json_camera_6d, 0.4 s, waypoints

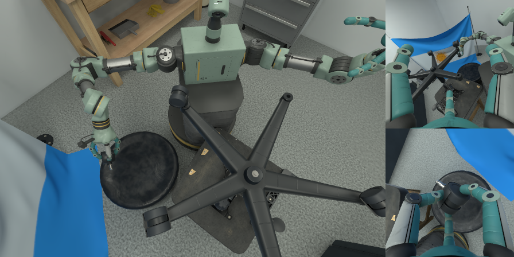R -360 118 755, -8 86 51, -54 -47 70, 39, tips 0 -17 143, 30 14 146, -29 14 146. L 453 -223 461, -98 21 -4, -21 -91 36, 142, tips 0 82 147, 71 -41 147, -71 -41 147. Camera 1468, 2 -43 -90
{"right": {"position": [-0.360, 0.118, 0.755], "rotation": [-0.837, 0.220, -0.501, -0.541, -0.467, 0.700], "gripper": 0.039, "thumb": [0.000, -0.017, 0.143], "index": [0.030, 0.014, 0.146], "middle": [-0.029, 0.014, 0.146]}, "left": {"position": [0.453, -0.223, 0.461], "rotation": [-0.039, -0.357, -0.933, -0.211, -0.910, 0.357], "gripper": 0.142, "thumb": [0.000, 0.082, 0.147], "index": [0.071, -0.041, 0.147], "middle": [-0.071, -0.041, 0.147]}}

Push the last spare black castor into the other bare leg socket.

{"right": {"position": [-0.321, 0.080, 0.650], "rotation": [-0.653, 0.302, -0.695, -0.757, -0.256, 0.601], "gripper": 0.024, "thumb": [0.000, -0.009, 0.140], "index": [0.001, 0.006, 0.133], "middle": [-0.001, 0.007, 0.134]}, "left": {"position": [0.453, -0.223, 0.461], "rotation": [-0.039, -0.358, -0.933, -0.212, -0.910, 0.357], "gripper": 0.142, "thumb": [0.000, 0.082, 0.147], "index": [0.071, -0.041, 0.147], "middle": [-0.071, -0.041, 0.147]}}
